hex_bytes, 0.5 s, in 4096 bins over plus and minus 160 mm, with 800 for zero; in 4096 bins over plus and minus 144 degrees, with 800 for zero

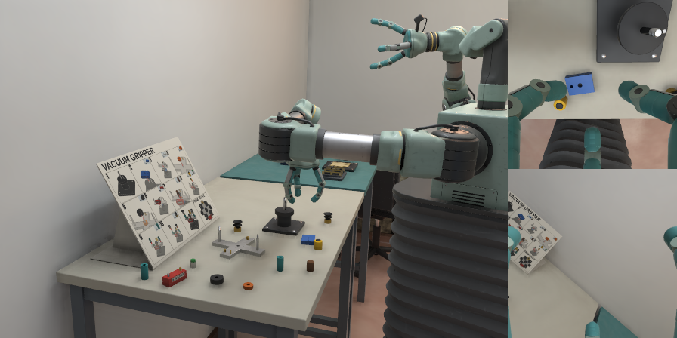R 388 -22 1557, -100 7 6, 5 -12 99, 142, tips 0 -82 147, 71 41 147, -71 41 147. L 142 409 1339, 0 100 0, -18 0 98, 58, tips 0 37 146, 32 -18 147, -32 -19 147. Base. Camera 538, 0 24 97, 100 -1 0

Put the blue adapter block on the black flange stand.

80080080080080080000080080080080080080080080080075E6959DC7FF7FFA7297E800800800800800800800800800800800800
